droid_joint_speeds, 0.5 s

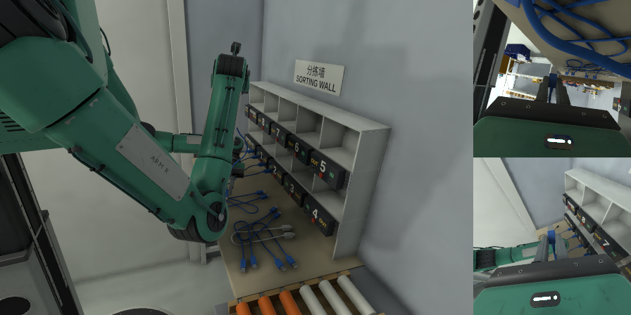R joints 31 -2 -42 113 39 -72 -9, 505 186 446, 29 85 -44, 95 -33 0, 15. L joints 17 18 -19 72 77 -101 77, 478 150 87, -42 -73 -54, 88 -47 -4, 15. Torso joints 861. Base. Camera 216 -633 605, 33 85 -42, 93 -36 1

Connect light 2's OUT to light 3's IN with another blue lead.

[-0.27, 0.13, -0.03, 0.02, -0.41, 0.10, 0.15, 1.00, 0.14, 0.19, -0.39, 0.41, -0.24, -0.01, 0.14, 1.00, 0.000, 0.000, 0.000, 0.000]
